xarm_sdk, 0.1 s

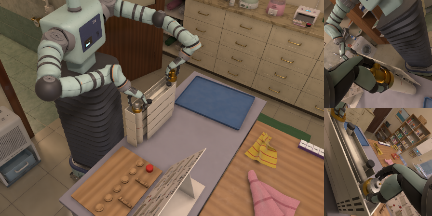R 414 -207 1098, 0 0 -100, 99 16 0, 47, tips 12 9 104, 20 69 105, 5 69 105. L 493 81 1098, 0 0 -100, 62 78 0, 35, tips 13 -16 105, 20 -64 105, 5 -62 105. Base. Camera 821 -1034 1968, -23 68 -69, 93 36 4
right.set_servo_cartesian([414.1, -206.6, 1098.2, 179.9, 0.2, 99.1])
right.set_gripper_position(498)
right.move_thumb(12.3, 9.4, 104.2)
right.move_index(20.0, 69.4, 105.4)
right.move_middle(5.4, 69.1, 105.3)
left.set_servo_cartesian([493.2, 80.9, 1098.3, 179.8, 0.1, 141.5])
left.set_gripper_position(365)
left.move_thumb(12.7, -15.6, 104.7)
left.move_index(19.8, -63.7, 105.0)
left.move_middle(5.3, -62.0, 105.3)
base.move(0.0, 0.0, 0.0)

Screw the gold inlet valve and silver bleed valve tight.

right.set_servo_cartesian([414.1, -206.0, 1097.7, 180.0, 0.2, 99.1])
right.set_gripper_position(346)
right.move_thumb(12.3, 15.4, 104.2)
right.move_index(20.0, 63.9, 105.4)
right.move_middle(5.4, 63.2, 105.3)
left.set_servo_cartesian([493.5, 81.8, 1098.4, 179.9, 0.1, 141.4])
left.set_gripper_position(208)
left.move_thumb(12.3, -21.6, 104.0)
left.move_index(19.1, -59.2, 104.4)
left.move_middle(5.4, -58.1, 104.5)
